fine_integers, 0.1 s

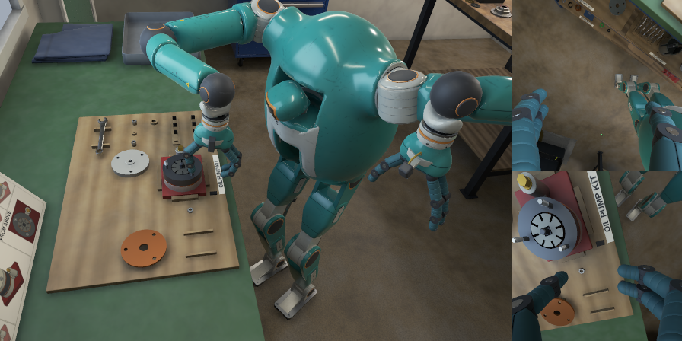R 406 -1 125, 5 -4 -100, -71 70 -6, 64, tips 0 -47 145, 12 33 135, -12 34 135. L 233 399 265, 1 0 -100, 0 -100 0, 126, tips 0 75 145, 12 -74 147, -12 -74 147. Base. Camera 825 577 822, -51 -51 -69, -75 65 7
40579,-50,12501,-12103,28682,-902,6365,0,-4742,14544,1151,3310,13455,-1151,3356,13509,23318,39884,26498,-31383,8,-162,12610,0,7514,14545,1151,-7405,14655,-1152,-7405,14655,0,0,0

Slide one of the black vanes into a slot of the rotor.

39961,-559,12446,-6105,30713,-667,4721,0,-3831,13670,1151,2279,13083,-1151,2333,13090,23306,39887,26488,-31383,7,-163,12610,0,7515,14544,1151,-7405,14655,-1152,-7405,14655,6,21,1
